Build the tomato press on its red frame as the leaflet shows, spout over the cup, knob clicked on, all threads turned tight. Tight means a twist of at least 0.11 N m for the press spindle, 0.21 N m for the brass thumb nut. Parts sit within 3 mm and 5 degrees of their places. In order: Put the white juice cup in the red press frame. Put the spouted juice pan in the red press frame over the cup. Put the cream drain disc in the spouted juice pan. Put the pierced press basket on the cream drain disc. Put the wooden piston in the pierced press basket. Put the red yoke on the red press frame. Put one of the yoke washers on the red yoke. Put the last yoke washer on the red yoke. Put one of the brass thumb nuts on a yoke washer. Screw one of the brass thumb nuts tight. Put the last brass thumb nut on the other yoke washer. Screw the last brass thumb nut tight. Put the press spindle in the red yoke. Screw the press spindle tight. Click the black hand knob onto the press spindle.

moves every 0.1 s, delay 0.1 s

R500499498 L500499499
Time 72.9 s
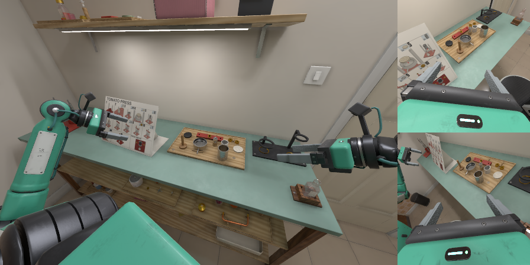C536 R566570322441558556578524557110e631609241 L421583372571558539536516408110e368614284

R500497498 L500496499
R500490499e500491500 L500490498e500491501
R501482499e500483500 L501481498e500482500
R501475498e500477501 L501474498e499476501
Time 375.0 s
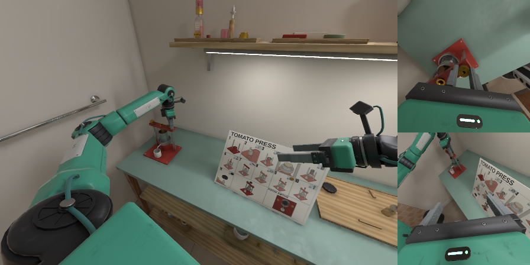C536 R566569322441558556578524557110e630609241 L458613420500600500517500401027e399576350

L500499498500558500500
L500499498500558499500
L500499498500557500500
L500499499500557500500
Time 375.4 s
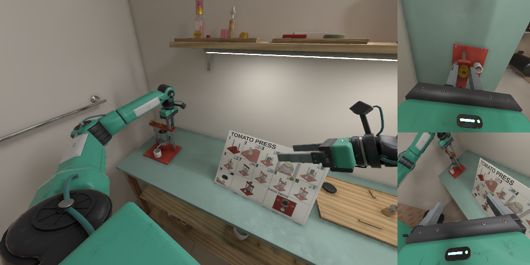C536 R566569322441558556578525557110e630609240 L458613420500600500438500422027e398575350

L500499499500557500500
L500499499500554500510
L500499499500534500507
L500499499500513500500
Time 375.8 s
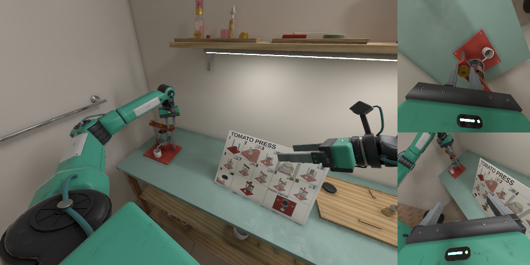C536 R566569322441558556578524557110e630609241 L458613420500600500401500488036e398574350

hold
L501498498501496500500
L501498498501477500500
L500498498500456500500
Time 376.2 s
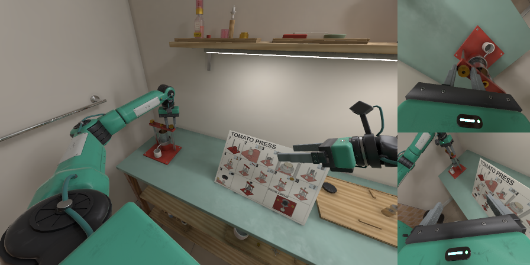C536 R566569322441558556578524557110e630609241 L458613420500600500401500487034e398574350

L500498498500445500500
L500499499500442500500
L500499499500442500500
L500499498500443500500
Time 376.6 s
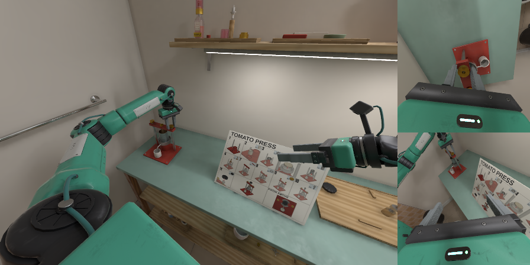C536 R566569322441558556578524557110e630609240 L458613420500600500440500420034e399576350

L500499498500443500500
L501498498500443500500e502500501
L501498499500443500500
L500498499501443500500
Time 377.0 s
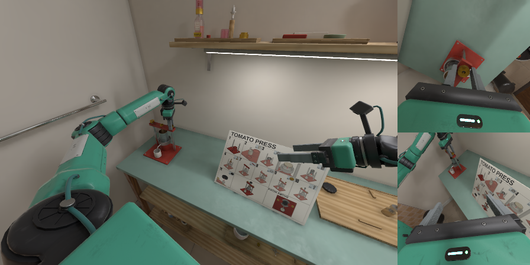C536 R566569322441558556578525557110e630609240 L458613420500600499518499402034e399576350

L500499498500442500500
L500498498500442500500
L500499499500443500500
L500499499500443500500
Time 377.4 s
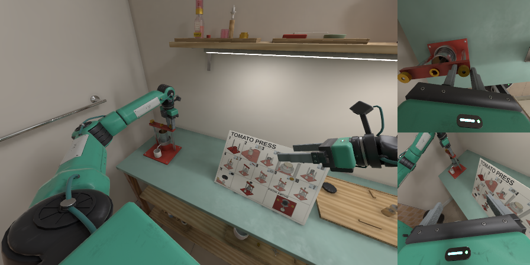C536 R566569322441558556578524557110e631609241 L458613420500600500586500448034e399577350

L500499498500443500500
L500498498500443500500
L501498499500443500500
L501498499500442500500
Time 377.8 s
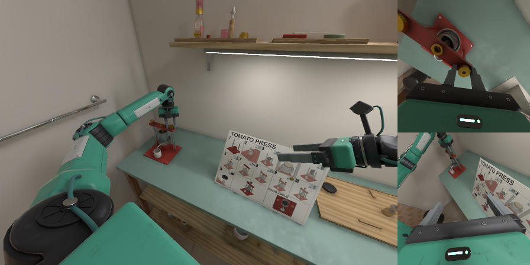C536 R566569322441558556578524557110e630609241 L458613420500600500596500528034e399578350

L500499498500442501500
L500499498500443501500
L500499499500443500500
L500499499500447500500
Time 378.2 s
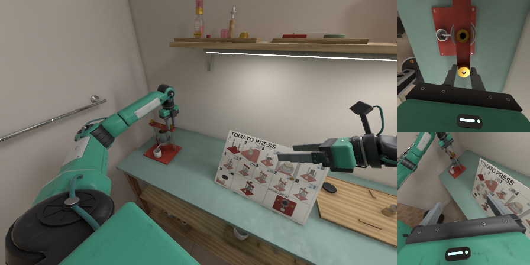C536 R566569322441558556578524557110e630609241 L458613420500600500543500590034e400580350

L500499498500466500500
L500498498500487500500
hold
hold
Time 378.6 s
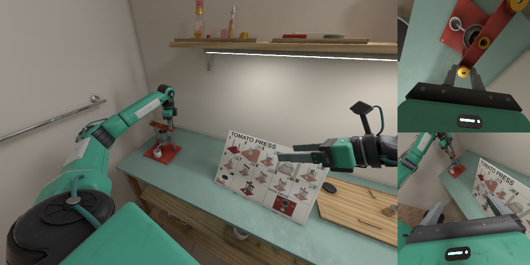C536 R566569322441558556578524557110e630609241 L458613420500600500503500600034e400580350

L501499499500500500481
hold
hold
hold
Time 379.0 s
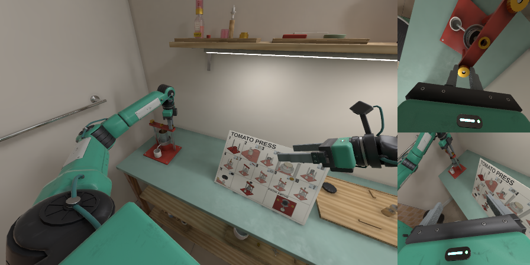C536 R566569322441558556578524557110e630609241 L458613420500600500503500600026e400580350

L500499499500504500500
L500499499501524500500
L500499499501545500500
L500499499500555500500
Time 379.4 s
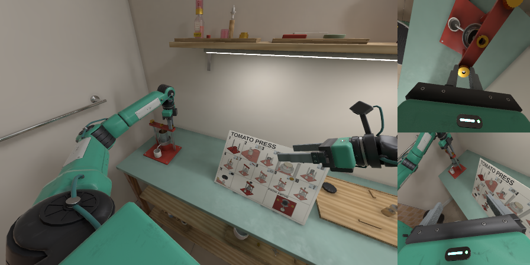C536 R566569322441558556578525557110e630609241 L458613420500600500526500597025e400580350

L500499498501556500500
L500499498501557500500
L500499498500558500500
L500499498500558500500
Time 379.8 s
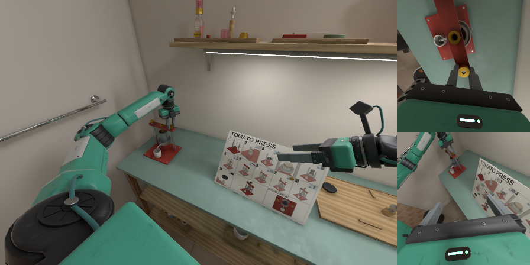C536 R566569322441558556578525557110e630609241 L458613420500600500589500546025e399578350

L500499498500557500500
L500499498500557500500
L500499498500557500500
L500499498500557500500
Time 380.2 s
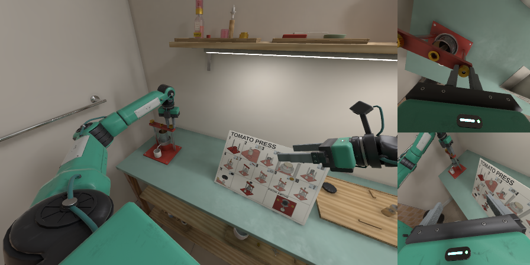C536 R566569322441558556578525557110e630609240 L458613420500600500594500465025e399577350

L500499498500558500500
L500499498500558500500
L500499498500557500500
L500499498500557500500
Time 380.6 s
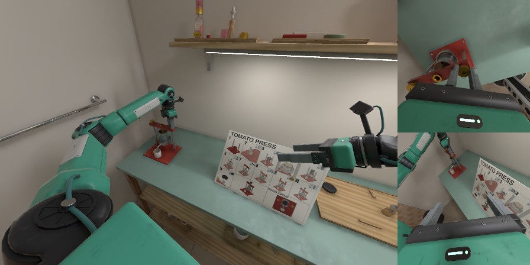C536 R566569322441558556578525557110e630609240 L458613420500600500537500407025e398576350

L500499498500557500500
L500499499500558500500
L500499499500558500500
L500499499500557500500
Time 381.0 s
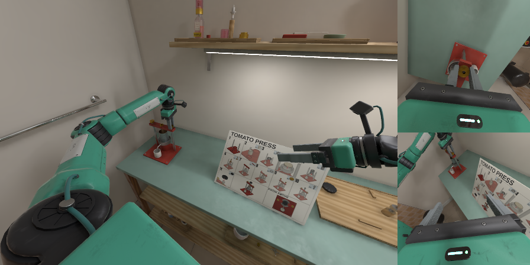C536 R566569322441558556578524557110e630609241 L458613420500600500455500411025e398575350

L500499499500557500500
L500499499500557500500
L500499499500553500510
L500499499500534500509
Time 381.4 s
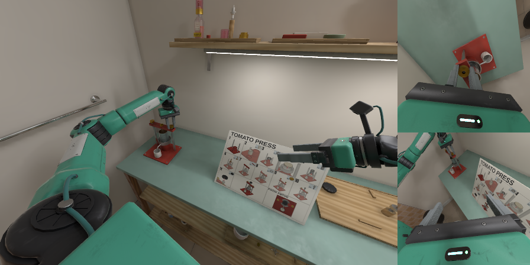C536 R566569322441558556578524557110e630609241 L458613420500600500404500473029e398575350

L500498498500510500500
L500498498500479500500
L501498498500455500500
L501499498500445500500
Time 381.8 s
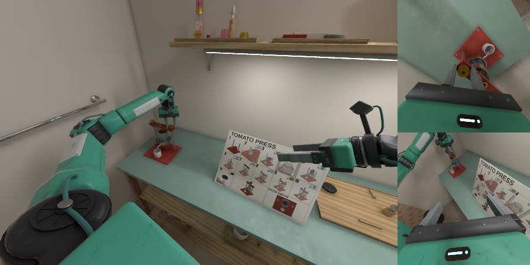C536 R566569322441558556578524557110e630609241 L458614420500600500404500471034e398575350

L500499499500443500500
L500498499500443500500e502500501
L500498498500442500500
L500498498500442500500
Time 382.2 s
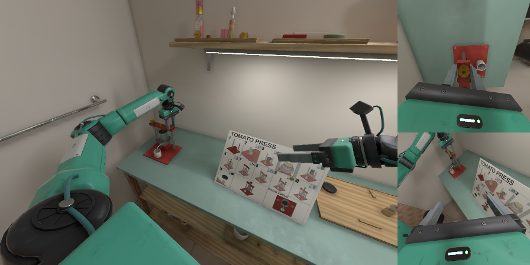C536 R566569322441558556578525557110e630609240 L458613420500600500457500410034e398575350

L500499498500443500500
L501499499500443500500
L501499499500443500500
L500498499500443500500
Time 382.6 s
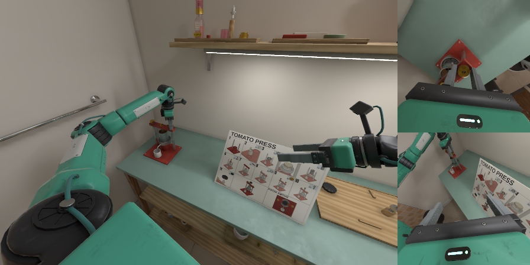C536 R566569322441558556578524557110e630609240 L458614420500600500538499408034e399576350

L500498498500443500500
L500499498500442501500
L500499498500442501500
L500499499500443500500
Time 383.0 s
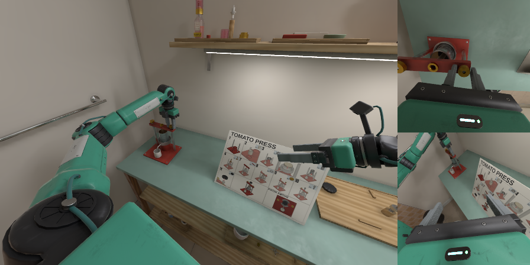C536 R566569322441558556578524557110e631609241 L458614420500600500594500467034e399578350

L500498499500443500500
L500498498500443500500
L500499498500443500500
L500499498500443500500
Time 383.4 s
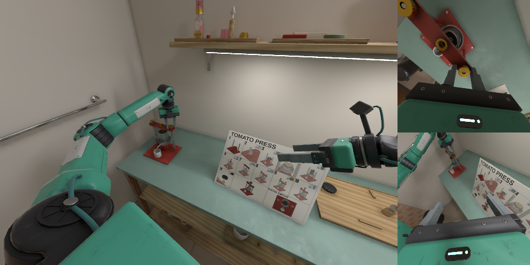C536 R566569322441558556578525557110e630609240 L458613420500600500588500548034e399579350

L501498499500442500500
L501498499500442500500
L500499498500447500500
L500499498500466500500
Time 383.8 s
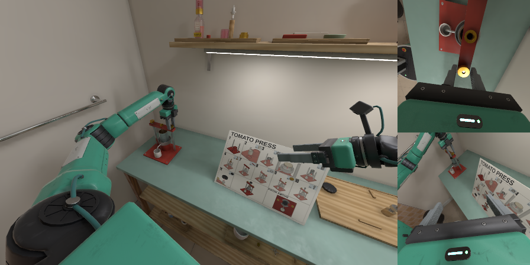C536 R566569322441558556578525557110e630609240 L458613420500600500523500597034e400580350

hold
hold
hold
L500498499500500500481
hold
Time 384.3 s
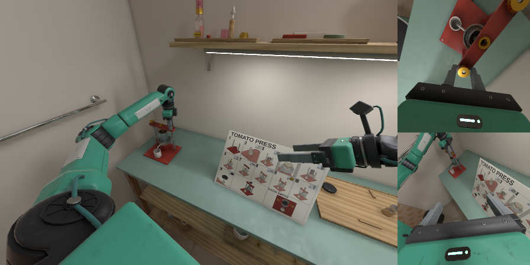C536 R566569322441558556578524557110e630609240 L458613420500600500503500600034e400581350

hold
hold
hold
hold
L501499499500512500500
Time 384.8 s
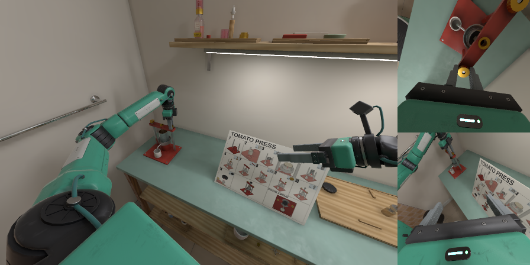C536 R566569322441558556578524557110e630609241 L458613420500600500503500600027e400581350

L501499499500535500500
L501499498501551500500
L501499498501557500500
L500499498501557500500
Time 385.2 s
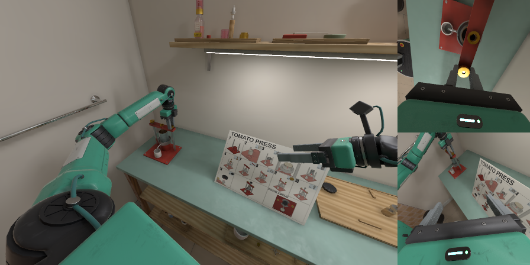C536 R566569322441558556578524557110e631609240 L458614420500600500553500585027e400579350

L500499498501557500500
L500499498501557500500
L500499498500558500500
L500499498500558500500
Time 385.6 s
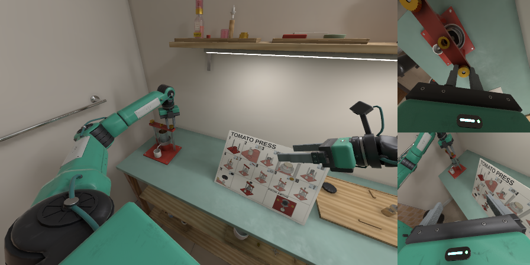C536 R566569322441558556578525557110e630609240 L458614420500600500599500517027e399578350

L500499498500557500500
L500499498500557500500
L500499498500557500500
L500499498500558500500
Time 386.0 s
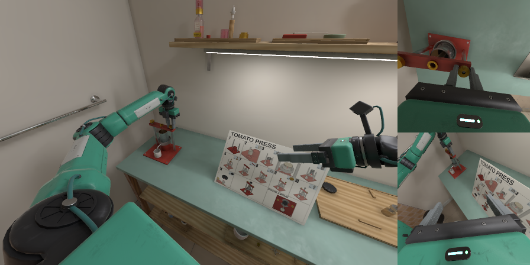C536 R566569322441558556578525557110e630609240 L458614420500600500578500438027e399577350

L500499498500558500500
L500499498500557500500
L499499498500557500500
L499499498500557500500
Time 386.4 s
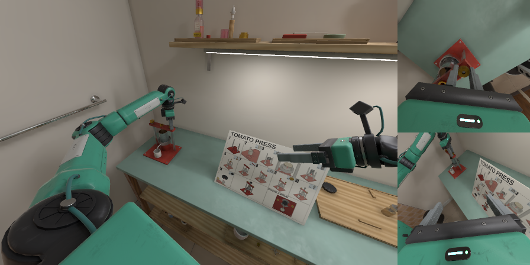C536 R566569322441558556578525557110e630609241 L458614420500600500506500400027e399576350

L499499499500557500500
L499499499500558500500
L500499499500558500500
L500499499500557500500
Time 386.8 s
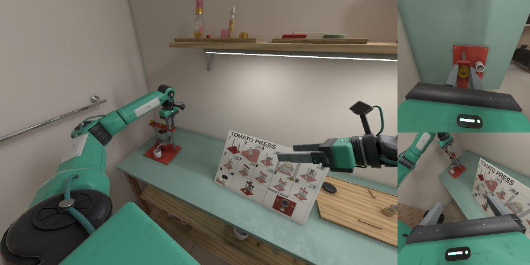C536 R566569322441558556578524557110e630609241 L458614420500600500430500429027e398575350

L500499499500557500500
L500499499500545500510
L500499499500523500507
hold
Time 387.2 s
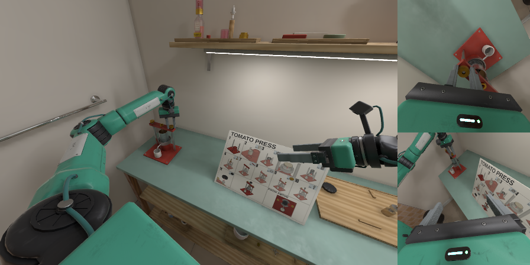C536 R566569322441558556578524557110e630609241 L458614420500600500400500492035e398575350

hold
L500498498500487500500
L500498498500465500500
L500499499500449500500e502500501
